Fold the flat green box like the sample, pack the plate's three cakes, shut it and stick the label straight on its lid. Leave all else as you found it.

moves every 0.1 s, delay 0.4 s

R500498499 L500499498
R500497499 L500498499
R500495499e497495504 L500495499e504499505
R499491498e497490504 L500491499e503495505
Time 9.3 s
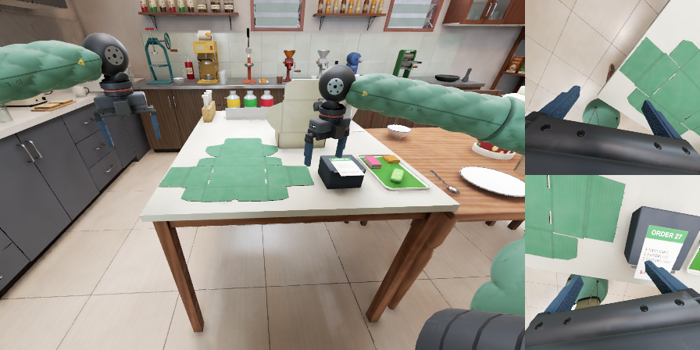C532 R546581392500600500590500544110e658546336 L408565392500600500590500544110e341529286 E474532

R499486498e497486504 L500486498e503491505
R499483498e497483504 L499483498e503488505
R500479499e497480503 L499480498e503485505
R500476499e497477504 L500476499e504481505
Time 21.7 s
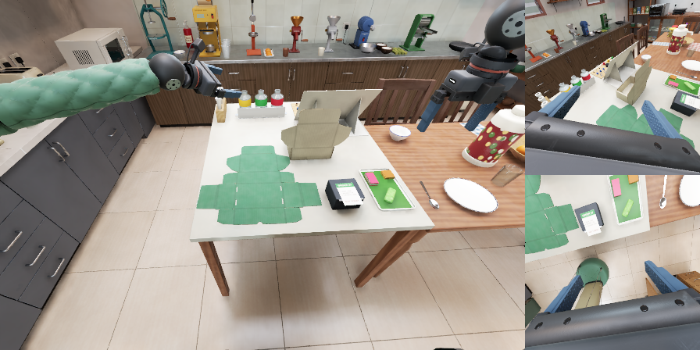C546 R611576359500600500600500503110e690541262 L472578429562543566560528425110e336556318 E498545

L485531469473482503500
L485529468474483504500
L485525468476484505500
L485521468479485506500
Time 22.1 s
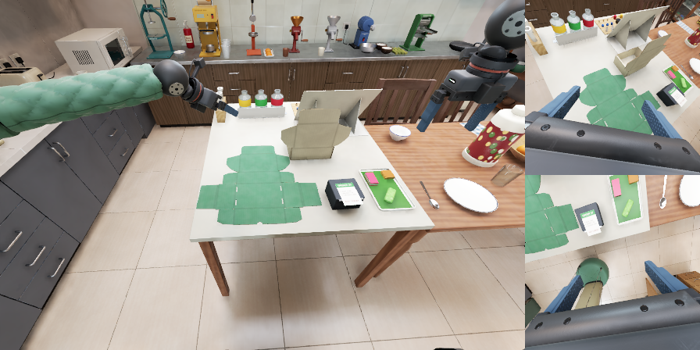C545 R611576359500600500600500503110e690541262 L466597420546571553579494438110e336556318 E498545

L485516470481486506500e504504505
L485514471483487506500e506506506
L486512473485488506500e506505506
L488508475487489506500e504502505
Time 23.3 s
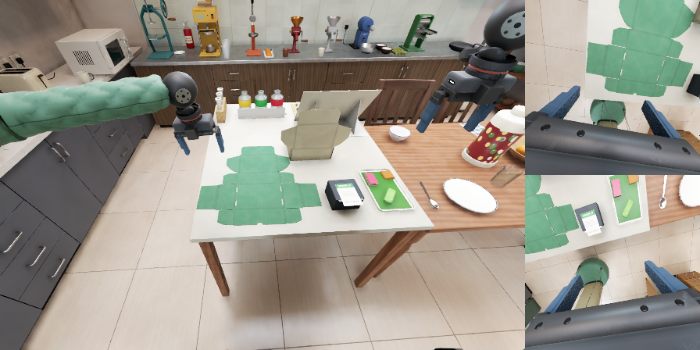C545 R611577359500600500600500503110e690541262 L451618388510599504600491498110e338557319 E498545

hold
hold
hold
L499498499
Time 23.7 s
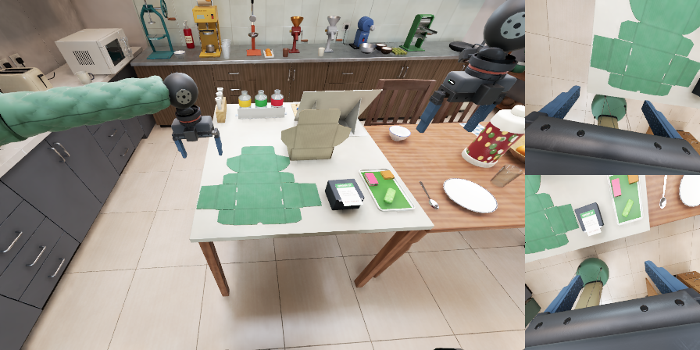C545 R611577359500600500600500503110e690542262 L450618386507600500600493502110e338557320 E498545

L498497498
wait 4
R496499499500500501500
R492500499500501502500
R488500500500502504500
R483501500499503506500
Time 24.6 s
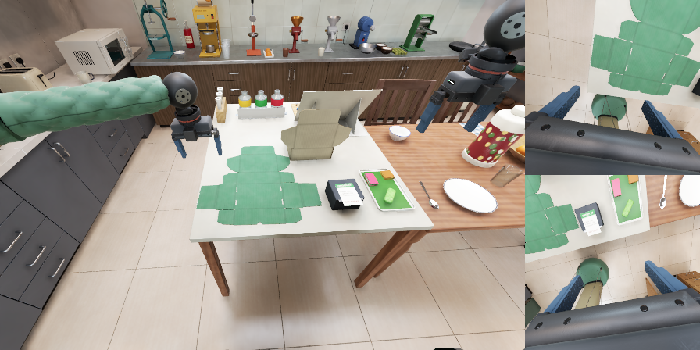C545 R611577359500600500600500503110e690542262 L449618386507600500600493502110e338557319 E498545

R479501500499504508500
R475502500498505510500
R471501500498506511500
R466500500497507513500
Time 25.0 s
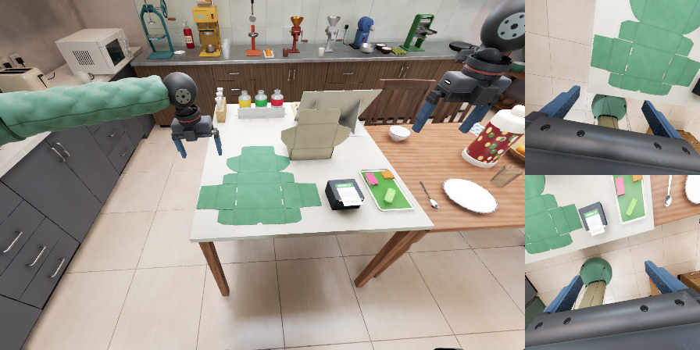C545 R608577359496600500600504501110e690541262 L449618386507600500600493502110e337557319 E498545

R461499500496509515500
R458498501495510516500e495493515
R456496501493512517500e493492518
R453493501491514519500e493493518
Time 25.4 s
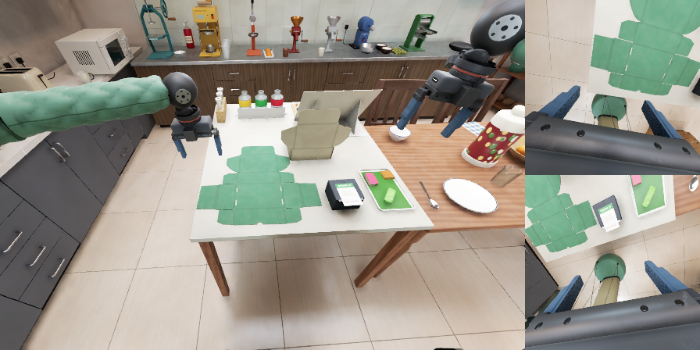C545 R597579360482598498598518493110e689541265 L449618386507600500600493502110e338557319 E498545

R450491501490515521500
R449489502488517521500
R449486504485518522500e492495521
R449483506482520522500
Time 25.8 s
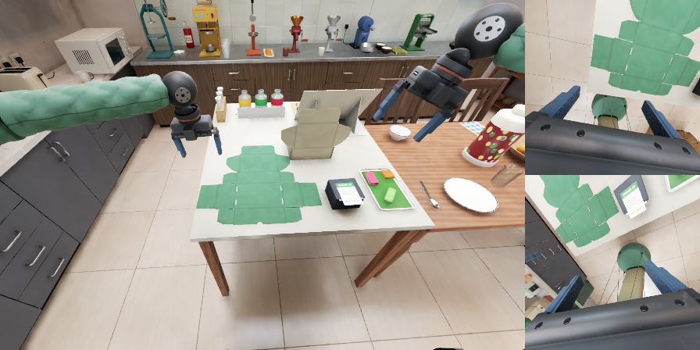C546 R580577361459591494589539476110e687539269 L449617386507600500600493502110e338557319 E498545

R450480509480521522500
R451479512477523523500
R454478517474524523500e490500525
R460479521472525522500e489497524
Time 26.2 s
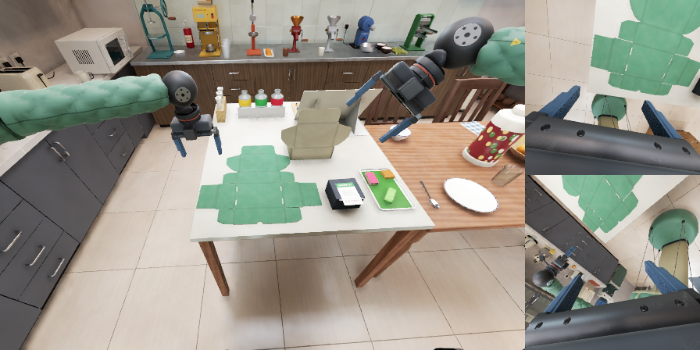C546 R559573363432573492565555447110e685537275 L450617385507600500600493502110e338556319 E498545

R463480525469526522500e487497526
R467484530466527522500e488502526
R471488535463528522500e487505528
R477496538461528521500e486505528
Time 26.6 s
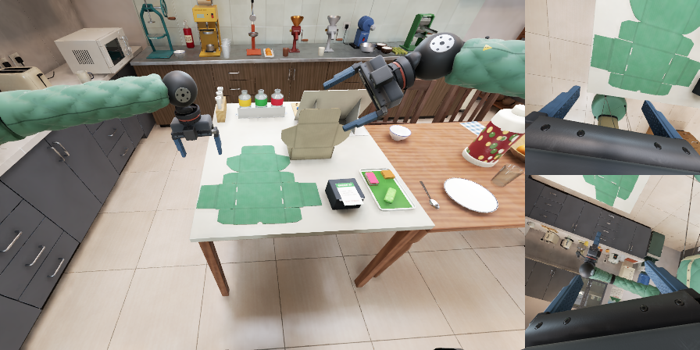C546 R541565369411546498525545414110e683537283 L450617385507600500600493502110e338557319 E498545

R482503540461528520500e485506528
R487511541459529519500
R491519540457529518500
R495526537456529518500
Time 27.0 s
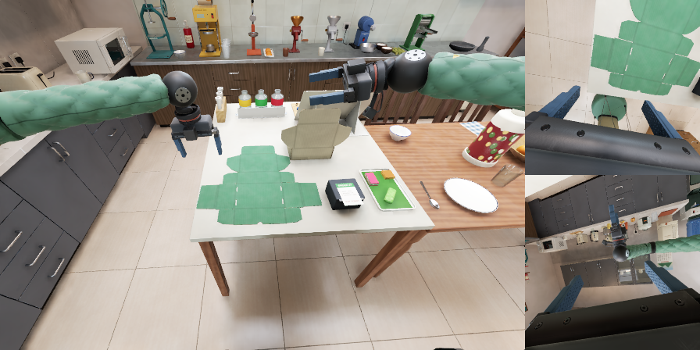C546 R528560383404521518481498402110e679537291 L450617385507600500600493502110e338557319 E498545

R500533536454531518500
R506533533454532519500
R511526529458531520500
R514523524459531521500e489511518
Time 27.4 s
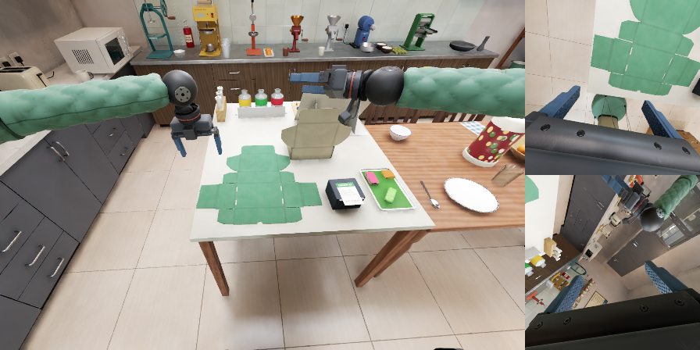C546 R524565400412515546456438435110e674537300 L450617385507600500600493502110e338556319 E498545

R516522519462530520500e488506517
R516524513463531520500e489506516
R515527508464531519500e489509516
R514527503466530518500e489509515
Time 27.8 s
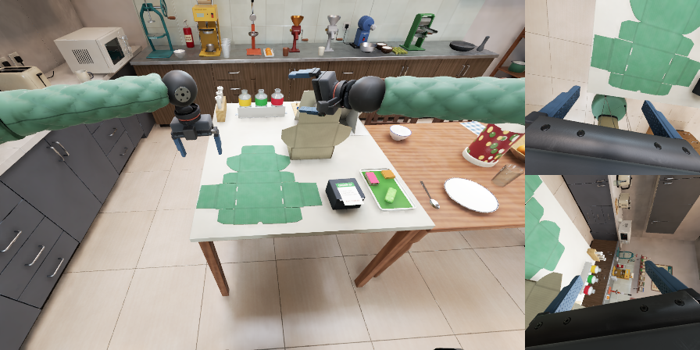C546 R527578414432529567466406506110e670542308 L450617385507600500600493502110e338556319 E498545

R514528498467531517500
R513527493469530515500
R511525489470529513500
R510526484472528511500
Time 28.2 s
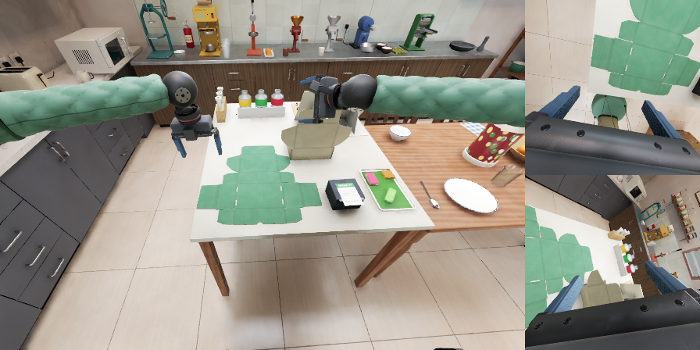C546 R534590419451550572508421560110e667545312 L450617385507600500600493502110e338556319 E498545

R509523481473528510500
R508520479475527508500e489511513
R507518478476526506500e489512513
R506516478478523504500e490510512
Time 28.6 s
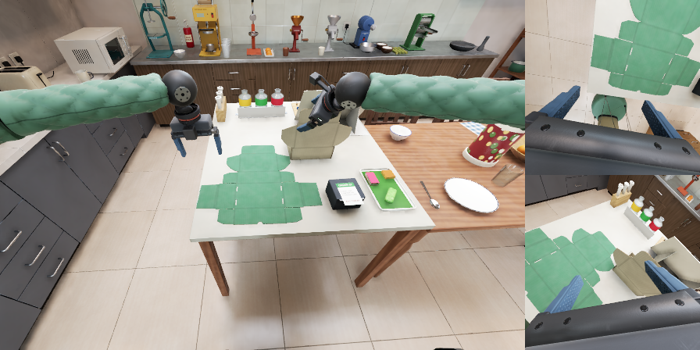C546 R539601416467571562552459575110e665548315 L450617385507600500600493502110e338556319 E498545

R505514477479522503500e491511511
R504510476481521502500
R503509476482519501500
R503506477484517500500e492508509
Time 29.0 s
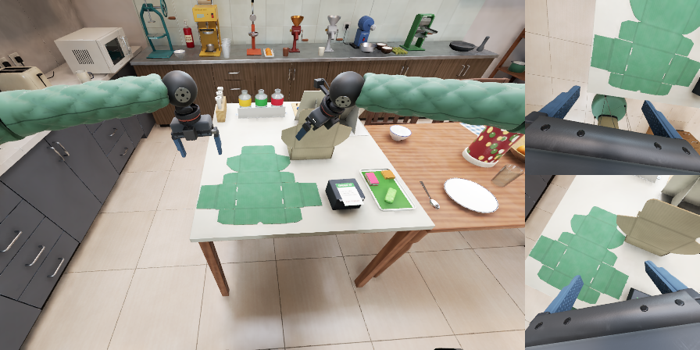C546 R542610408479587544581490558110e662551318 L450617385507600500600493502110e338556319 E498545

R503504479486515499500e492508509
R502503481487514499500e493508508
R502501484489512499500e492508508
R502501485490510498500
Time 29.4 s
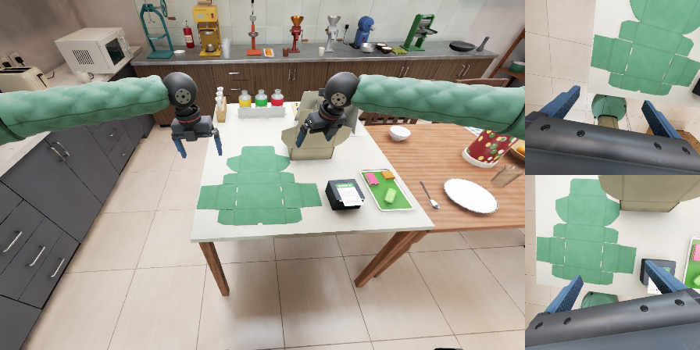C546 R544616399486596524594506532110e661555320 L450618385507600500600493502110e338557319 E498545

R502501487492508498500
R501500489494507499500
R501498492495505499500
R500498494496503499500
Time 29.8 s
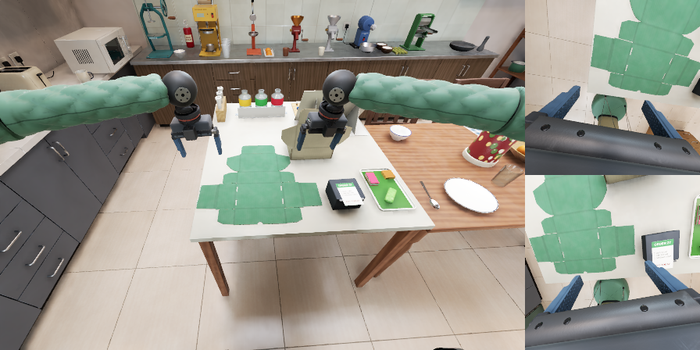C546 R545617391491599509599508513110e659557322 L450617385507600500600493502110e338557319 E498545

hold
R500499498
hold
hold
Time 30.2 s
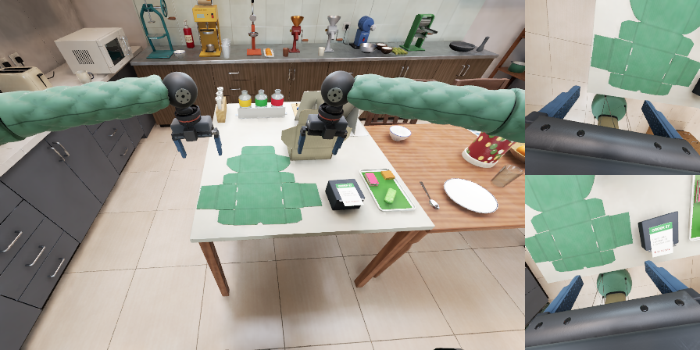C546 R546618388493600500600507503110e659557322 L450618385507600500600493502110e338557319 E498545

hold
hold
R499498498
R499497497
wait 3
R496518515500500500460 L503518515500500500460
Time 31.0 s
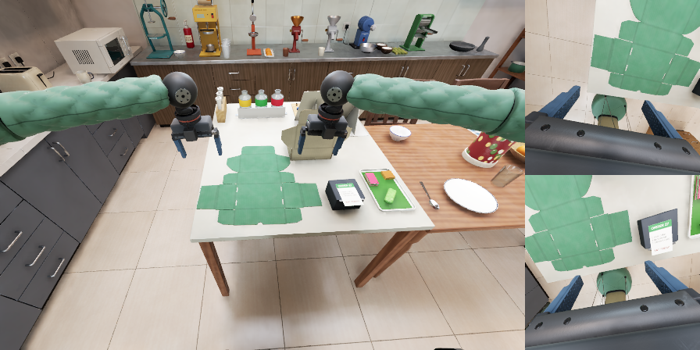C546 R546618387493600500600507502110e658557323 L450618385507600500600493502110e338557319 E498545

R492537530500500500460 L507537530500500500460
R489550539500500500460 L508550539500500500460
R489548539501501500472 L508548540500500500460
R489547537 L508547538501499500481e530523525
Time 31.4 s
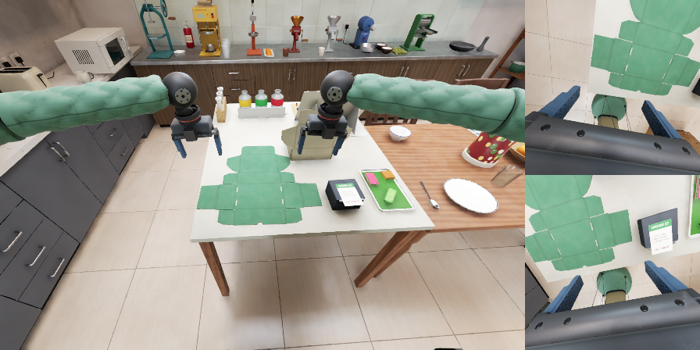C546 R546618387493600500600507502110e658557323 L450618385507600500600493502110e338557319 E498545

R489545535501500500500 L509545536e532523525
R489545535 L509544535e533524524
R489544535e465523523 L509544535e535526523
R490541532e466522521 L507540533e535526521
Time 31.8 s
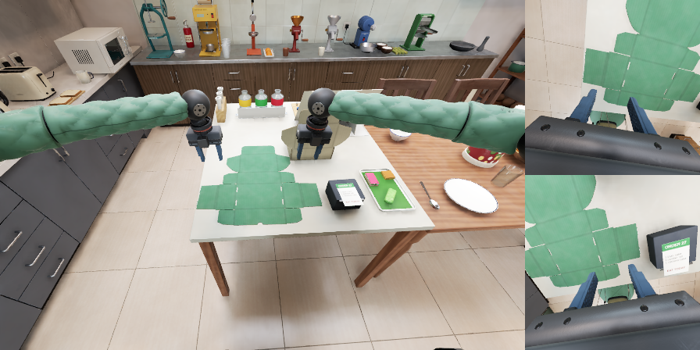C546 R541638403493600499600507502055e650566330 L453638401507600499600493502055e346566326 E498545

R492535529e468521518 L506536529e532523518
R494524520e475516513 L504524520
R496514511 L503514511
R498505505 L501504505
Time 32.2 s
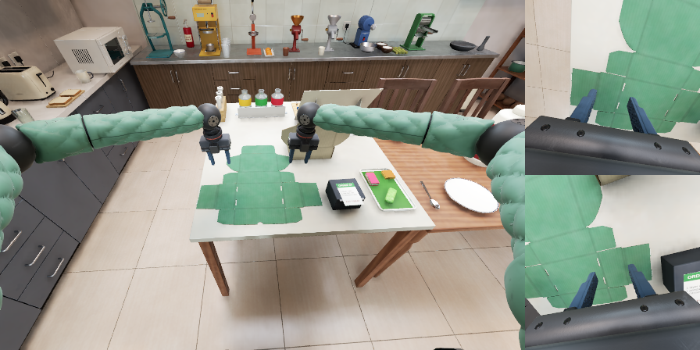C546 R537656418493600499600507502055e639574338 L457656416507600500600493503055e357573334 E498545

R499502502 L501501502
hold
hold
hold
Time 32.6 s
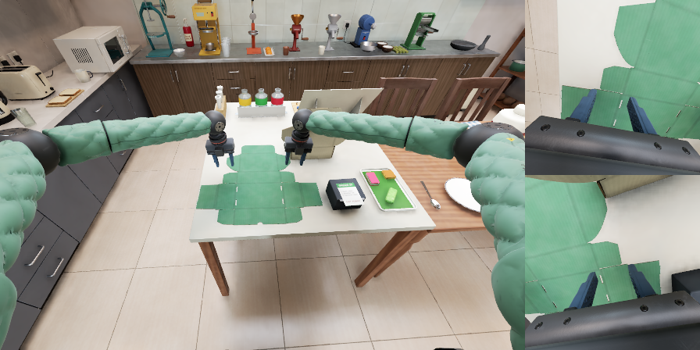C546 R535666425493600500600507502055e631579342 L459666424507600500600493503055e365579337 E498545

hold
hold
L501498499
hold
